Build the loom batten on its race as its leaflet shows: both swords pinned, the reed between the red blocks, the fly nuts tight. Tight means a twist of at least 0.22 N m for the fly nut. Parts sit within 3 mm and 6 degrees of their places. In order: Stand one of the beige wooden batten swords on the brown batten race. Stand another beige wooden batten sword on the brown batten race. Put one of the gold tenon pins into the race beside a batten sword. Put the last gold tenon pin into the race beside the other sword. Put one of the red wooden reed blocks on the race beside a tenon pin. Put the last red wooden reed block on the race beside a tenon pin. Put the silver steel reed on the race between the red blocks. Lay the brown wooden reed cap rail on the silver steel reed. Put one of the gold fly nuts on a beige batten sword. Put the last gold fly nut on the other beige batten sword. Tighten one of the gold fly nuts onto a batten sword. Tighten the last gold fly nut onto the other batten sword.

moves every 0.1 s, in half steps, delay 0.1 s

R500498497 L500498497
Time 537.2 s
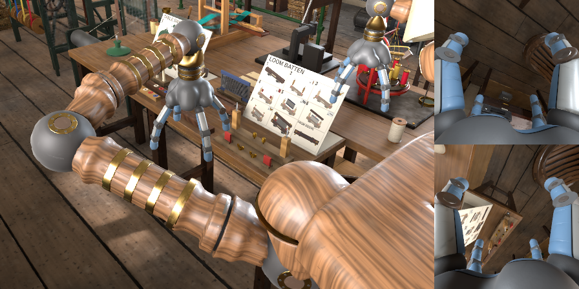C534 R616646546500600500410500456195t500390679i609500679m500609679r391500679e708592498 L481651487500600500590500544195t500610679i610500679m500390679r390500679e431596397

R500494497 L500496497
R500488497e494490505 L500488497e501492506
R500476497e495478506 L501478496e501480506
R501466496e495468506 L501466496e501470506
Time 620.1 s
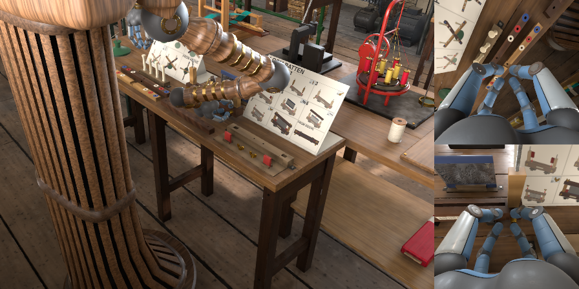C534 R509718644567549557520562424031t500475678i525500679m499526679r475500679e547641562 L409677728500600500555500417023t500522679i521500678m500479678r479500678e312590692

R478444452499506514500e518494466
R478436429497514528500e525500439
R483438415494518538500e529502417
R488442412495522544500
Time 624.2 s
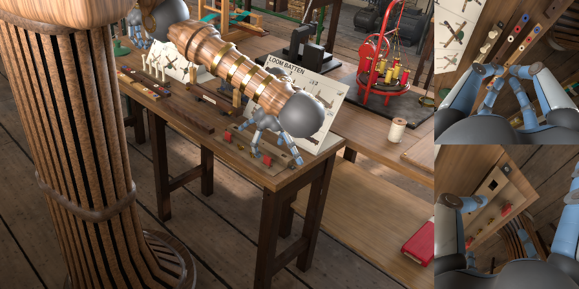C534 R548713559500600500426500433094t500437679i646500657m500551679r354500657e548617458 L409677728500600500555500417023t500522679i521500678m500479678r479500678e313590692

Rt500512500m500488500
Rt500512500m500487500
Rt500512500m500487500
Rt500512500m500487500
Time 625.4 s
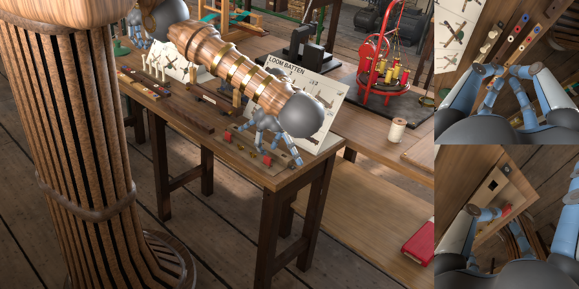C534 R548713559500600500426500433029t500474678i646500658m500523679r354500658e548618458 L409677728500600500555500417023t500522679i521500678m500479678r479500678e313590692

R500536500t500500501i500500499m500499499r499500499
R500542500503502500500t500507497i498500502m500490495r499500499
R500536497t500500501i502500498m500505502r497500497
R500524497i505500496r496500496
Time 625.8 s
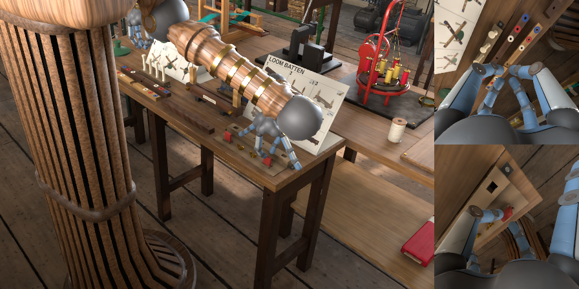C534 R548720560500600501425500434013t500481676i642500661m500514674r358500661e547621459 L409677728500600500555500417023t500522679i521500678m500479678r479500678e313590692

R500514497i504500496m500508505r496500496
Rt500503501i502500498m500499502
R497500500
Rt500505500m500494500
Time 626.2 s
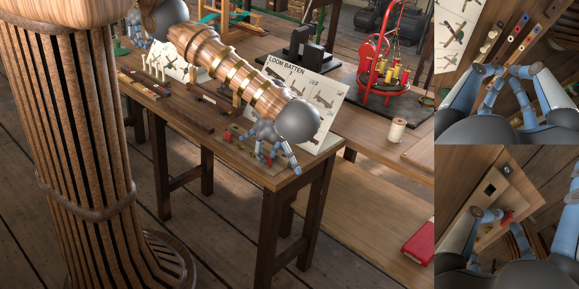C534 R548723559500600501425501434025t500477679i646500658m500522679r358500661e547622459 L409677728500600500555500417023t500522679i521500678m500479678r479500678e313590692

Rt500505500m500494500
Rt500505500m500494500
Rt500505500m500494499
Rt500505500m500494499
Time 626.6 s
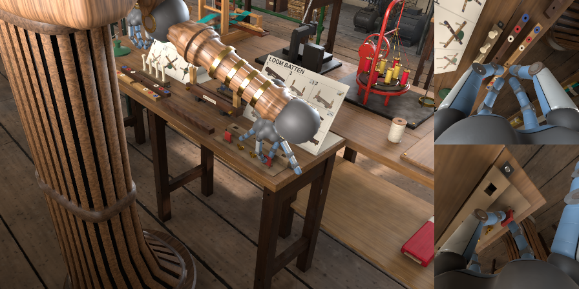C534 R548723560500600501425501434012t500484679i646500657m500515680r359500662e547622459 L409677728500600500555500417023t500522679i521500678m500479678r479500678e313590692

Rt500505500m500494500
Rt500508495i498500502m500487492r496500497
Rt500519486i493500506m500471478r500500499
Rt500528477i493500506m500458463r504500503
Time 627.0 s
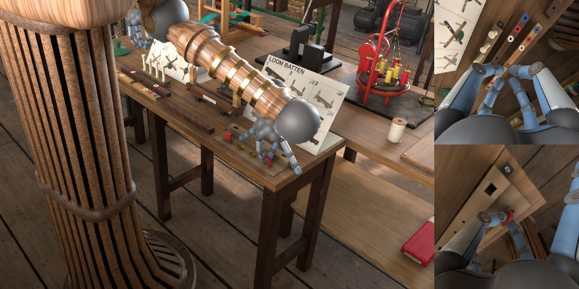C534 R548723559500600501425501434005t500487680i646500658m500512680r358500661e547622459 L409677728500600500555500417023t500522679i521500678m500479678r479500678e313590692

Rt500529478i492500506m500459464r508500506
Ri492500506m500459465r508500506
Rt500528480i492500506r508500506
Ri492500505r508500505
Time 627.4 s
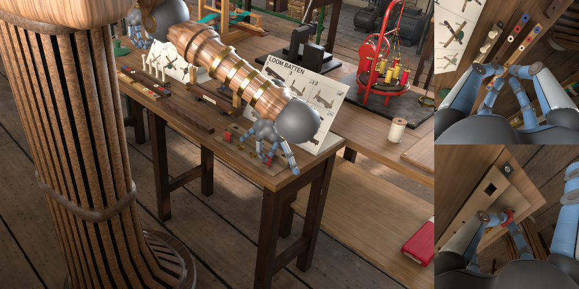C534 R548723559500600501425501434002t500489677i636500665m500511678r365500666e547622459 L409677728500600500555500417023t500522679i521500678m500479678r479500678e313590692

Ri492500505r508500505
Ri492500505r508500505
R500492497i492500505r509500505
R500482497e502498501
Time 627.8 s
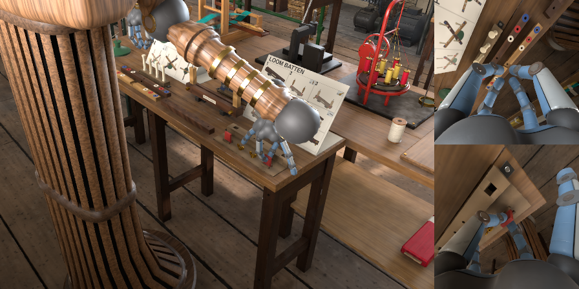C534 R548723559500600501425501434002t500489678i625500673m500511678r375500673e547622459 L409677728500600500555500417023t500522679i521500678m500479678r479500678e313590692

R498470499e504492501
R498460499i498500501r504500501e509484502
R495448504e512480507
R488436513r503500501e518478513
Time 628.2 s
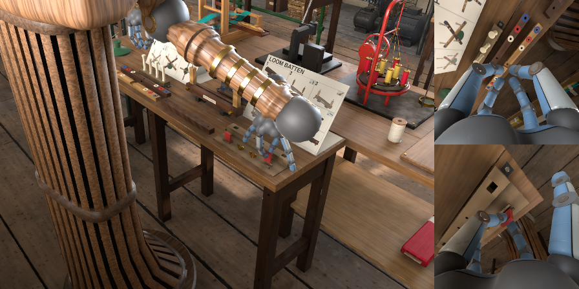C534 R548717560500600501425501434002t500489678i621500675m500511678r382500676e547620458 L409677728500600500555500417023t500522679i521500678m500479678r479500678e313590692

R468436541e530490540
R447444572e543512574
R431462593e547532604
R422480602e542544625
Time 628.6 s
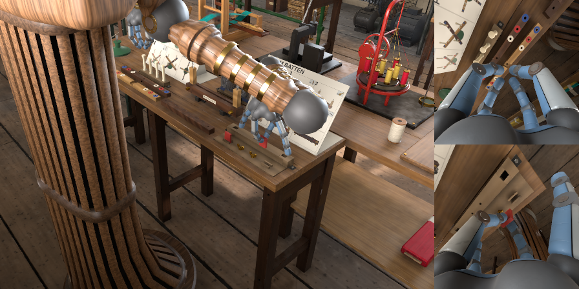C534 R542704568500600501425501434002t500489678i620500676m500511678r384500677e553618465 L409677728500600500555500417023t500522679i521500678m500479678r479500678e313590692

R421490603e533548634
R421494603e524548639
R421496603e514544642
R420496602e504540642
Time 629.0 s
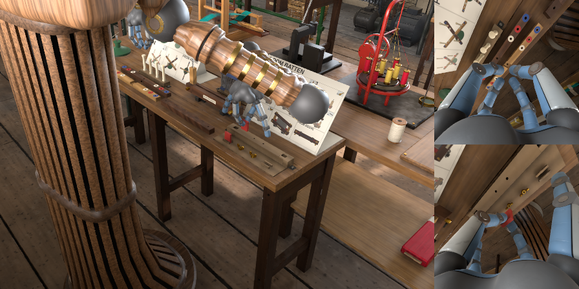C534 R523701594500600500425500434002t500489678i620500676m500511678r384500677e561630501 L409677728500600500555500417023t500522679i521500678m500479678r479500678e312590692

R420496602e494536642
R422496602e487530642
R422494602e478524641
R422494602
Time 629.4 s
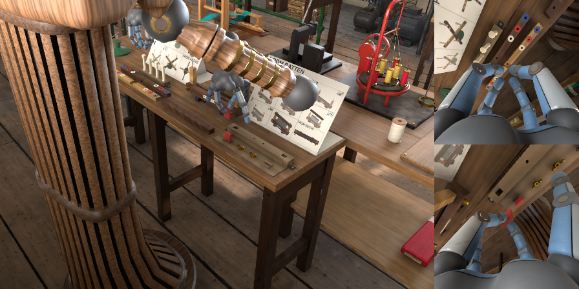C534 R508700614500600500425500434002t500489678i620500676m500511678r384500677e560636524 L409677728500600500555500417023t500522679i521500678m500479678r479500678e312590692

R422496602
R422496602
R424496603
R424494603
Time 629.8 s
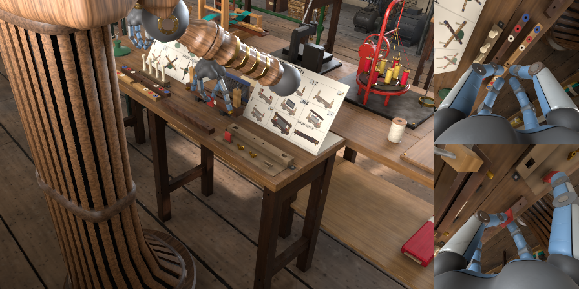C534 R488699640500600499425500434002t500489678i620500676m500511678r384500677e549638561 L409677728500600500555500417023t500522679i521500678m500479678r479500678e312590692

R424494603
R424494603
R432496606504500498500
R443498612508500496500e431468601
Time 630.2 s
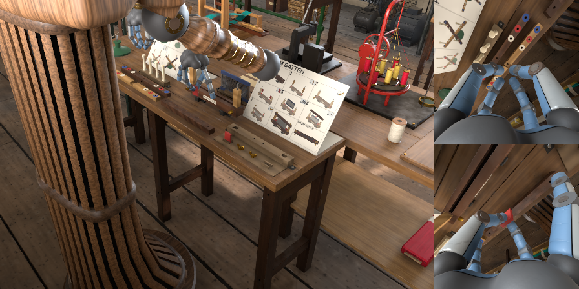C534 R471699663500600499425500434002t500489678i620500676m500511678r384500677e534636586 L409677728500600500555500417023t500522679i521500678m500479678r479500678e312590692

R473502614516500489500
R511506613523500479500
R536514599525502476500
R548520580523502479500
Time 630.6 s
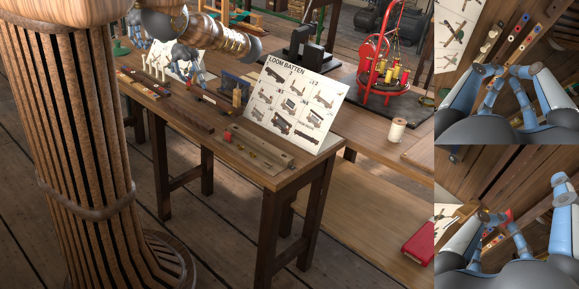C534 R466700685509599506425511434002t500489678i620500676m500511678r384500677e525630598 L409677728500600500555500417023t500522679i521500678m500479678r479500678e312590692

R542524551516500485500
R533522527
R522516511
R513510502
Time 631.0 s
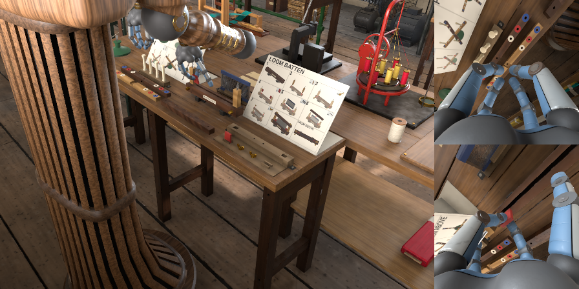C534 R474705699520597516427525436002t500489678i620500676m500511678r384500677e521628602 L409677728500600500555500417023t500522679i521500678m500479678r479500678e312590692

R506504499t500527480i499500500m500458464
hold
hold
Ri497500501
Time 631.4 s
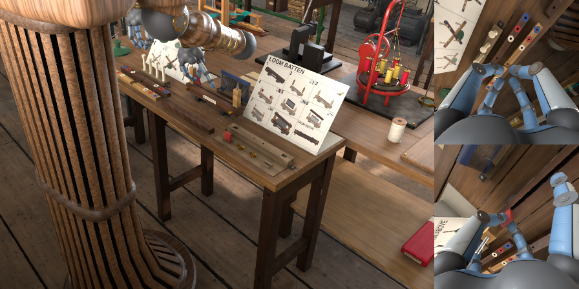C534 R475707699520597517427526437002t500489678i618500676m500511678r384500677e521629602 L409677728500600500555500417023t500522679i521500678m500479678r479500678e312590692

hold
R502498497
R504498495
hold
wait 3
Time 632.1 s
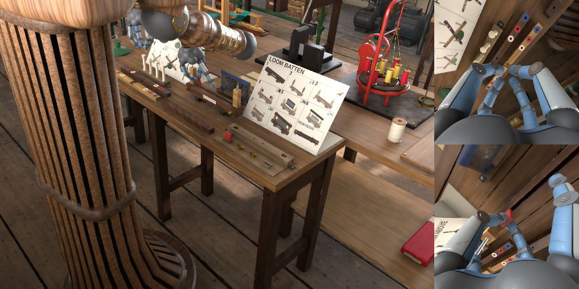C534 R475707699520597517427526437002t500489678i616500677m500511678r384500677e521629602 L409677728500600500555500417023t500522679i521500678m500479678r479500678e312590692

hold
R501500496502498501500
R498504496
R498508496499498502500
R500508497499498502500
R500506497
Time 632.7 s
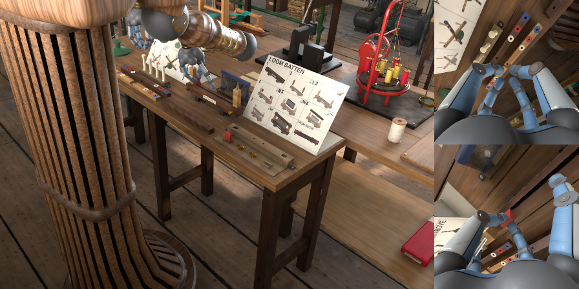C534 R475708699519597517428526436002t500489678i616500677m500511678r384500677e521630601 L409677728500600500555500417023t500522679i521500678m500479678r479500678e312590692

R496504495
R498500493
R498498493499500502500
R501498498494500508500e496492509
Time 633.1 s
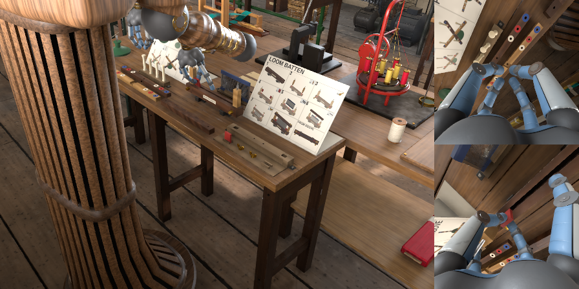C534 R475709699518597517428525435002t500489678i616500677m500511678r384500677e521630601 L409677728500600500555500417023t500522679i521500678m500479678r479500678e312590692

R506500502487500515500
R511498506483500520500
R511500506483500520500
R506500505485500517500
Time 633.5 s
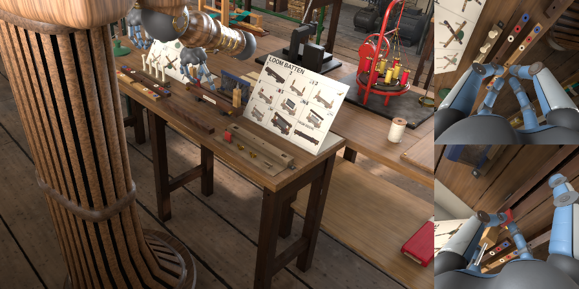C534 R476710699509599509426513434002t500489677i616500677m500511678r384500677e520629602 L409677728500600500555500417023t500522679i521500678m500479678r479500678e312590692

R505502504492500511500
R503506502495500506500
R501510498498500503500
R501508498
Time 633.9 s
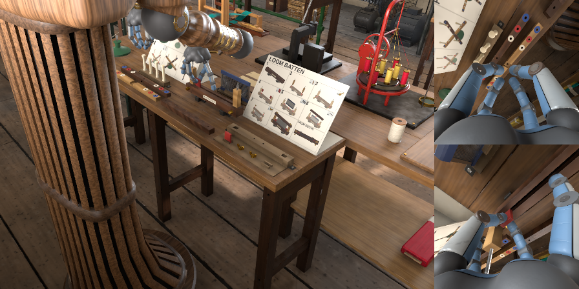C534 R476711701500600500426500433002t500489678i616500677m500511678r384500677e517629604 L409677728500600500555500417023t500522679i521500678m500479678r479500678e312590692

R501508498
R501506498500500500500
hold
R500498497
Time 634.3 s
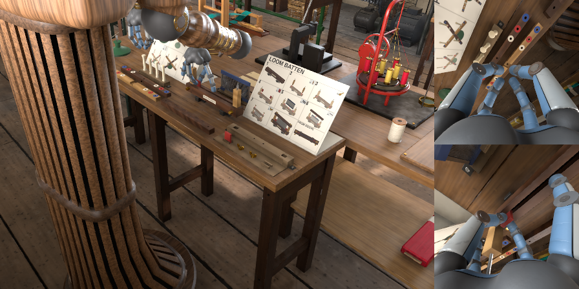C534 R476713701499600500426499433002t500489677i616500677m500511678r384500677e517629605 L409677728500600500555500417023t500522679i521500678m500479678r479500678e312590692

hold
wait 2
Rt500517489m500472480
R500496497t500503498m500495497
Rt500499500m500501500
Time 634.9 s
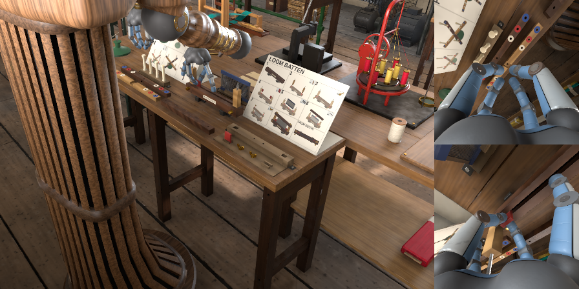C534 R476713701499600500426500433004t500488678i616500677m500512679r384500677e517629605 L409677728500600500555500417023t500522679i521500678m500479678r479500678e312590692

Rt500499500m500501500
Rt500499499m500501499
Rt500498499m500502499
Rt500492500i510500495m500508500r490500495
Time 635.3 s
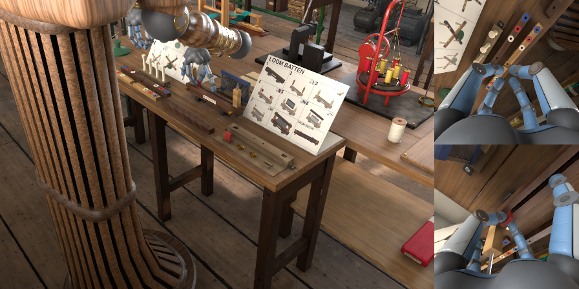C534 R476713701499600500426500433009t500485678i616500677m500514678r384500677e517629605 L409677728500600500555500417023t500522679i521500678m500479678r479500678e312590692

Rt500490501i519500489m500510500r483500491
R501494496t500494501i520500488m500507500r483500490
R501472496i518500488m500503501r484500489
R500450493i512500491r487500491
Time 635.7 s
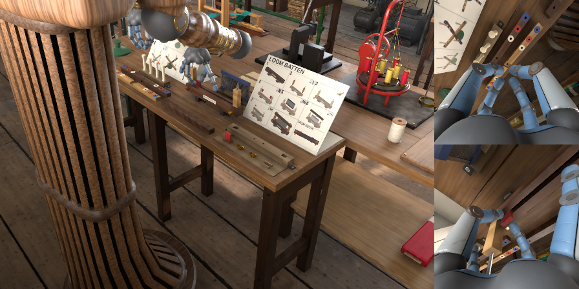C534 R476712701500600500426500433026t500477678i635500666m500522678r368500668e517629605 L409677728500600500555500417023t500522679i521500678m500479678r479500678e312590692

R490438473i507500494r491500493
R480440446r494500495e532490484
R470456416i502500498e542504466
R462474390e542522454
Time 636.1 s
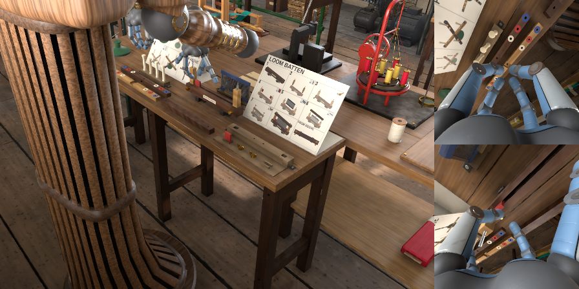C534 R473700693500600501425501433026t500477679i645500659m500523679r356500659e523627602 L409677728500600500555500417023t500522679i521500678m500479678r479500678e312590692

R472486373e544532440
R490488368
R518496371
R543504375
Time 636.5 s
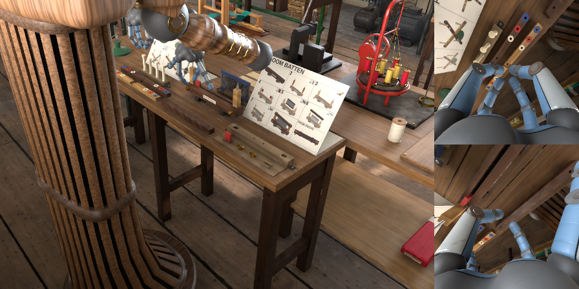C534 R470696664500600502426501433026t500477679i646500658m500523679r355500658e537635582 L409677728500600500555500417023t500522679i521500678m500479678r479500678e312590692

R561508381
R568510384e557514393
R574510386e553504388
R574510386
